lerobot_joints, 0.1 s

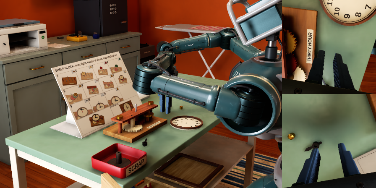R joints 113 42 -115 87 -72 82 66, 517 -242 92, 0 1 -100, 43 90 0, 33. L joints 100 9 -92 91 100 -89 -24, 419 -37 93, 0 0 -100, -96 27 0, 17. Torso joints 253. Base. Camera -140 1253 604, 44 -85 -30, -89 -46 0
{"right_j1.pos": 113.0, "right_j2.pos": 41.6, "right_j3.pos": -114.8, "right_j4.pos": 86.8, "right_j5.pos": -72.2, "right_j6.pos": 82.1, "right_j7.pos": 65.9, "right_grip.pos": 30, "left_j1.pos": 100.1, "left_j2.pos": 8.8, "left_j3.pos": -92.2, "left_j4.pos": 90.6, "left_j5.pos": 99.9, "left_j6.pos": -89.4, "left_j7.pos": -24.0, "left_grip.pos": 15, "t1.pos": 252.6, "forward.pos": 0.0, "left.pos": 0.0, "turn_left.pos": 0.0}

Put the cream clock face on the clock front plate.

{"right_j1.pos": 111.4, "right_j2.pos": 44.7, "right_j3.pos": -115.2, "right_j4.pos": 87.3, "right_j5.pos": -74.1, "right_j6.pos": 81.2, "right_j7.pos": 54.6, "right_grip.pos": 30, "left_j1.pos": 100.0, "left_j2.pos": 5.1, "left_j3.pos": -94.0, "left_j4.pos": 91.8, "left_j5.pos": 99.8, "left_j6.pos": -86.7, "left_j7.pos": -10.9, "left_grip.pos": 15, "t1.pos": 251.4, "forward.pos": 0.1, "left.pos": 0.0, "turn_left.pos": 0.0}
